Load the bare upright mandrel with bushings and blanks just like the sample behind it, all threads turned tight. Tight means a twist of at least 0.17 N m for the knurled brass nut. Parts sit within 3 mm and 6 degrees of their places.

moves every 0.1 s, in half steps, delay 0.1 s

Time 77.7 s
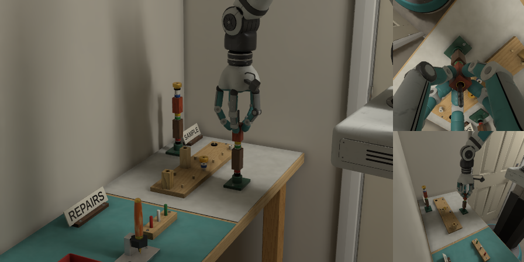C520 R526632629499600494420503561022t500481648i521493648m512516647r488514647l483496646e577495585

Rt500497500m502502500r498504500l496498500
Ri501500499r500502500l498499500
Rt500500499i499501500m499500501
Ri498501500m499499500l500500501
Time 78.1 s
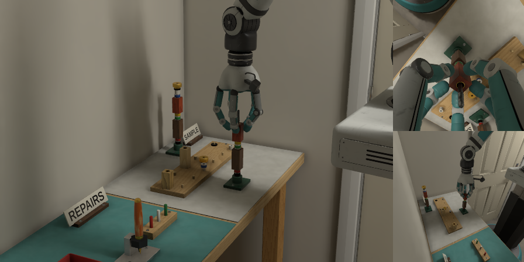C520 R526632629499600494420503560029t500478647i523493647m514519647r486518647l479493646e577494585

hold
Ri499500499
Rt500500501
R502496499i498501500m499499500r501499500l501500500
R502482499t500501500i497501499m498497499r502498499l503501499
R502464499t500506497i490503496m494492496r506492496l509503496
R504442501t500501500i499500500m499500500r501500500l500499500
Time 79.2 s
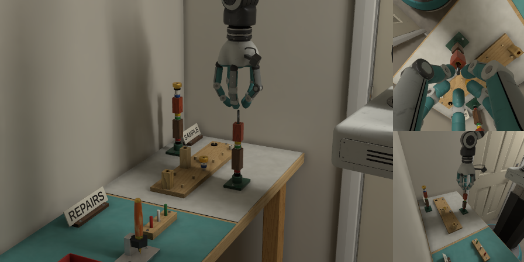C520 R525616630499600496418502557025t500479647i519494646m512517646r488517646l481493646e583490579

R443522543506482498500
R441550544506482498500
R448568539504484501500
R460582531
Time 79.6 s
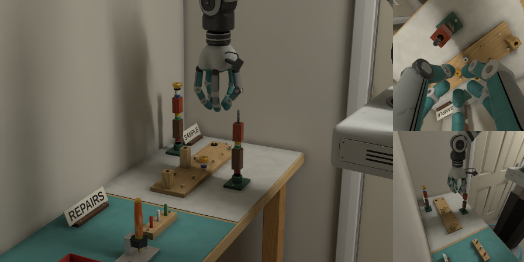C520 R512624639501600499412501547026t500479647i520493646m512517646r488517646l481493647e574496586

R470588523
R478592516
R487592511
R496574506
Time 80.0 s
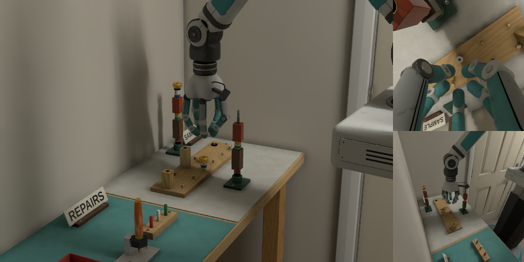C520 R506644644501600499410501545026t500479647i520493646m512517646r488517646l481493647e563509595

R501552502
R502532499
R502518499
R502508499
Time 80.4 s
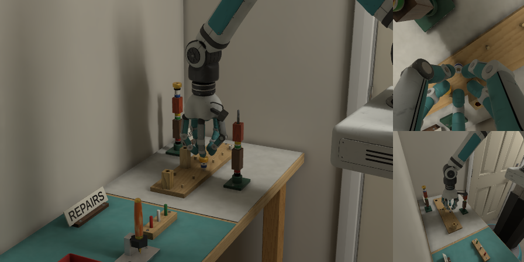C520 R505655644500600500411500545026t500479647i520493646m512517646r488517646l481493647e557517600

hold
hold
hold
R502510499
R502522499
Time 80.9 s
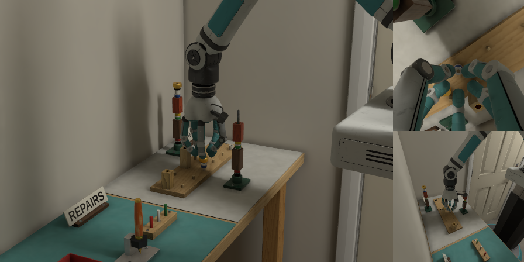C520 R505655644500600500411500545026t500479647i520493646m512517646r488517646l481493647e557517600

R502528499
R503526501
R503520501
R502514499t500502500i499501500m499499500r501499500l502501500
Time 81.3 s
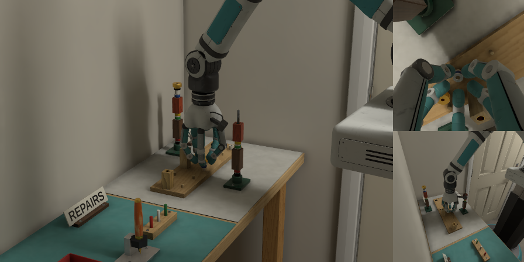C520 R505661644500600500411500545026t500479647i520493646m512517646r488517646l481493647e555520601

R502508499t500505500i496502500m498496500r503496500l505502500
R502504499t500505500
Rt500505500i495501500m497496500r503496500l505502500
Rt500505500i495501500m497496500r503496500l505502500
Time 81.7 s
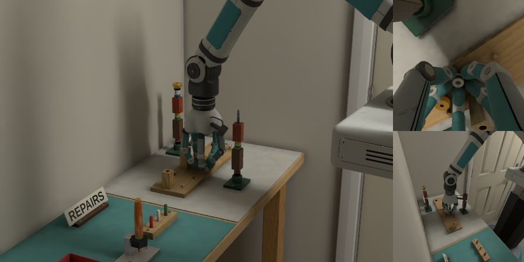C520 R505663644500600500411500545019t500483647i517495647m510514647r490515647l484495647e554522602

Rt500505500i495501500m497496500r503496500l505502500
Rt500501500i495502500m500499500r503496500l501500500
Rt500504498i495502497m497496497r503496497l506502497
Rt500509494i488504492m492489492r507490492l513504492
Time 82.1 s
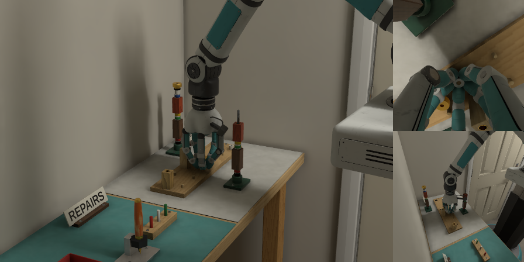C520 R505663644500600500411500545013t500486648i514495648m509512648r491512648l486496648e554522602

Rt500514491i482506487m488484488r511484487l520506487
Rt500515491i481506487m488484487r512484487l521506486
R502494499t500514492m488484488
R502486499i482505488l520506487
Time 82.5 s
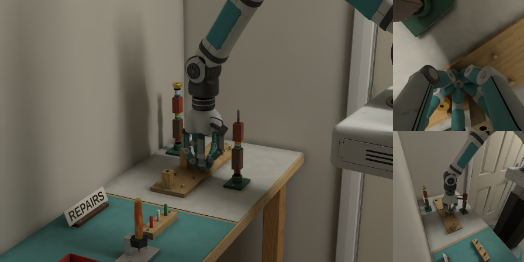C520 R505664644500600500411500545010t500487646i512496646m508511646r492510646l488496647e555522602

R502468499
R502446499m488485488
R506424498
R511406494
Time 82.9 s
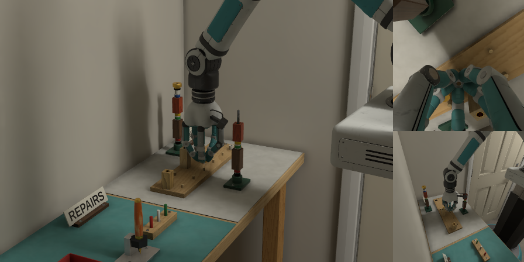C520 R505657644500600500411500545010t500487646i512496646m508511646r492510646l488496647e557518600

R514396491
R520396485
R530400477500500500500
R540404469
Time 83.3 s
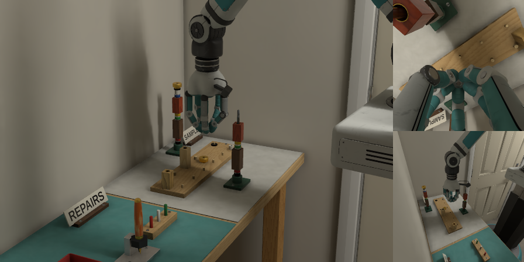C520 R508636642500600500411500545010t500487646i512496646m508511646r492510646l488496647e566505593

R552416461i482504488r513486488
R564434452
R563456455
R551480463
